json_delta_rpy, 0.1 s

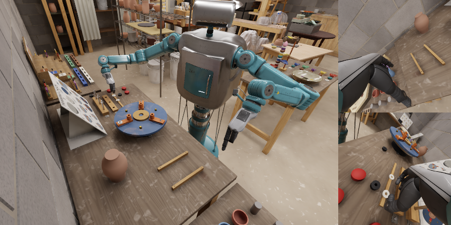R 445 -508 48, 0 0 -100, 37 93 0, 21, tips 17 22 107, 17 72 108, 6 44 74. L 474 388 212, 0 -1 -100, -100 -1 0, 72, tips 15 12 123, 16 -106 124, 6 -44 74. Base. Camera 1003 504 706, -61 -51 -61, -66 75 3

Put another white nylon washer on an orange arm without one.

{"right": {"position": {"x": -0.4, "y": -0.1, "z": -10.3}, "grip": 0.23}}
